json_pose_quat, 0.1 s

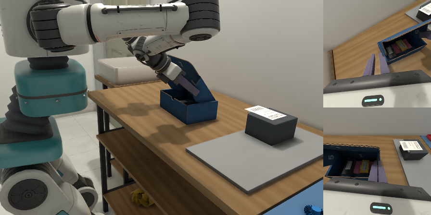R 520 -97 904, 77 -1 -63, -6 -100 -6, 2. L 490 133 950, 68 -9 -72, -25 -96 -12, 16. Base. Camera -17 -884 1189, 43 83 -35, 89 -45 3
{"right": {"position": [0.520, -0.097, 0.904], "rotation": [0.014, -0.903, 0.038, -0.429], "gripper": 0.002}, "left": {"position": [0.490, 0.133, 0.950], "rotation": [0.007, -0.918, 0.140, -0.372], "gripper": 0.016}, "base": [0.000, 0.000, 0.000]}

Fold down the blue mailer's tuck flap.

{"right": {"rotation": [0.014, -0.902, 0.038, -0.429], "gripper": 0.000}, "left": {"position": [0.510, 0.146, 0.982], "rotation": [0.013, -0.910, 0.275, -0.309], "gripper": 0.056}}
